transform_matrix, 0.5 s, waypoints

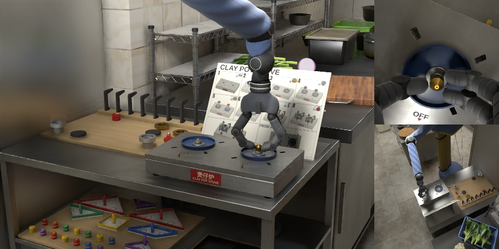R 312 -1054 872, -1 1 -100, -18 -98 -1, 21, tips 0 -23 158, 15 21 160, -15 19 160. Base. Camera -1323 -909 1450, 96 4 -29, 4 -100 -2
matrix: 0.984 -0.177 -0.006 0.312 -0.177 -0.984 0.007 -1.054 -0.007 -0.005 -1.000 0.872; gripper: 0.021; thumb: 0.000 -0.023 0.158; index: 0.015 0.021 0.160; middle: -0.015 0.019 0.160
base: 0.000 0.000 0.000

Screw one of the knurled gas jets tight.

matrix: 0.757 0.653 -0.008 0.311 0.653 -0.757 0.004 -1.055 -0.004 -0.008 -1.000 0.872; gripper: 0.020; thumb: 0.000 -0.022 0.159; middle: -0.015 0.020 0.160
base: 0.000 0.001 0.000
